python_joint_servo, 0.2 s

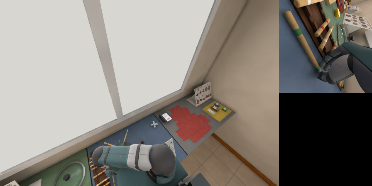R joints -53 107 92 -66 -43, 294 291 19, 49 -3 -87, 7 100 0, 13, tips 16 33 125, 24 62 126, 7 61 126. Torso joints 967. Base. Camera 13 133 1166, 65 -35 -67, -48 -88 0
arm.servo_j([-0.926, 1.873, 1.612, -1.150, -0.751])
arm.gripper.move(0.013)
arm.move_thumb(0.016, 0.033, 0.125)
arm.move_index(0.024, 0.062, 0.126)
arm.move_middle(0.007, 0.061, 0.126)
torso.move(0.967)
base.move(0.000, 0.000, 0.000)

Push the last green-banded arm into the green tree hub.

arm.servo_j([-0.925, 1.875, 1.609, -1.147, -0.753])
arm.gripper.move(0.004)
arm.move_thumb(0.016, 0.038, 0.124)
arm.move_index(0.024, 0.056, 0.125)
arm.move_middle(0.007, 0.055, 0.125)
